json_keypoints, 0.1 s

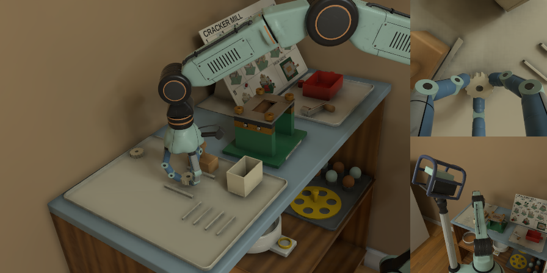R 629 145 38, 0 -1 -100, 29 96 -1, 30, tips 0 -22 146, 21 12 146, -20 12 146. Base. Camera 303 1030 713, 25 -82 -52, -97 -24 -9
{"arm": {"points": [629.3, 145.7, 157.9, 621.7, 120.9, 38.0, 636.1, 169.1, 37.7], "thumb": [0.0, -21.8, 146.1], "index": [20.8, 12.0, 145.7], "middle": [-20.4, 12.1, 145.6]}, "base": [0.0, 0.0, 0.000]}

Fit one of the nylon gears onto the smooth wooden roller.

{"arm": {"points": [629.4, 145.6, 175.7, 623.8, 128.0, 55.8, 633.9, 161.9, 55.6], "thumb": [0.0, -7.1, 139.9], "index": [2.6, 1.6, 136.6], "middle": [-2.6, 1.3, 136.5]}, "base": [0.0, 0.2, 0.000]}
